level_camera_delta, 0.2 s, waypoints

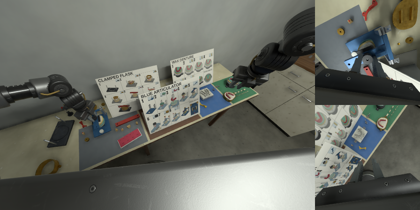R 395 383 381, 11 94 33, 95 0 -32, 26. L -415 610 317, 0 100 0, 19 0 98, 29. Base. Camera 725, 0 83 56, 100 0 0

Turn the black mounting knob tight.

R500500500499500501500 L500501500500507500495
